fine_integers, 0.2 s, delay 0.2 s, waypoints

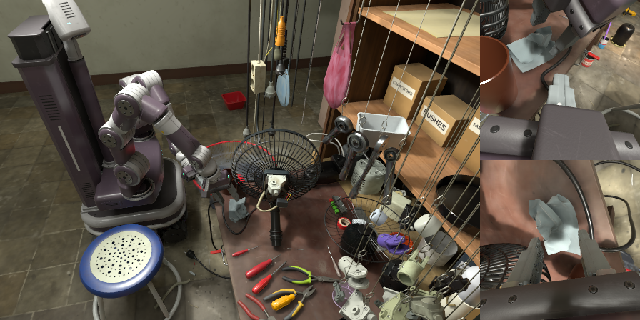R 402 -331 72, 41 -10 -91, -88 23 -42, 50. L 332 -258 63, 42 -80 -42, -89 -47 0, 0. Camera 280 -1108 915, 16 75 -64, 98 -20 0
40235,-33144,7160,-17302,22391,-4920,5002,33205,-25763,6310,19324,-11693,12415,0

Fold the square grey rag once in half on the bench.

40077,-32912,7160,-17286,22439,-4867,5002,33299,-25697,6101,19337,-11698,12408,4
